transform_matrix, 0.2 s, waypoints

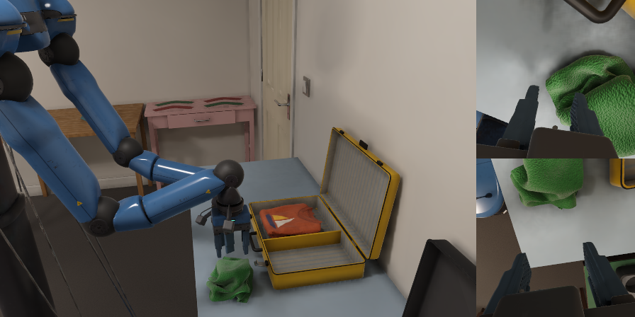R 525 -201 202, -1 0 -100, 100 0 -1, 61. L 529 2 67, 2 -7 -100, 37 -93 7, 38. Base. Camera 430 -1032 831, 13 91 -40, 99 -16 -4
right matrix: 0.001 1.000 -0.006 0.525 1.000 -0.001 -0.001 -0.201 -0.001 -0.006 -1.000 0.202; gripper: 0.061
left matrix: 0.929 0.370 0.023 0.529 0.371 -0.926 -0.069 0.002 -0.004 0.073 -0.997 0.067; gripper: 0.038
base: 0.000 0.000 0.000

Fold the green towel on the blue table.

left matrix: 0.929 0.369 0.023 0.528 0.370 -0.927 -0.069 0.003 -0.004 0.073 -0.997 0.062
